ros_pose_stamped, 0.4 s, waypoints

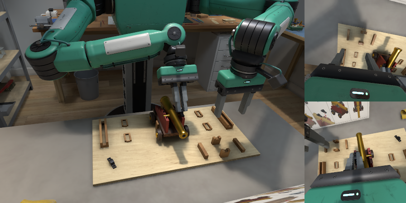R 626 -53 114, 63 -4 -77, -6 -100 0, 9. L 686 70 124, 0 1 -100, -6 -100 -1, 68. Base. Camera 1054 -293 462, -78 27 -57, 30 95 5
right_pose: {position: {x: 0.6257, y: -0.0530, z: 0.1136}, orientation: {x: 0.941, y: -0.027, z: 0.337, w: 0.009}}
right_gripper: {position: 0.0088}
left_pose: {position: {x: 0.6859, y: 0.0700, z: 0.1245}, orientation: {x: -1.000, y: 0.029, z: 0.002, w: 0.003}}
left_gripper: {position: 0.0678}
base: {forward: 0.0000, left: 0.0000, turn_left: 0.000}

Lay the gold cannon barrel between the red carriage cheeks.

right_pose: {position: {x: 0.6259, y: -0.0530, z: 0.1156}, orientation: {x: 0.942, y: -0.027, z: 0.333, w: 0.009}}
right_gripper: {position: 0.0005}
left_pose: {position: {x: 0.6857, y: 0.0701, z: 0.1250}, orientation: {x: -1.000, y: 0.029, z: 0.002, w: 0.003}}
base: {forward: -0.0002, left: 0.0000, turn_left: 0.000}
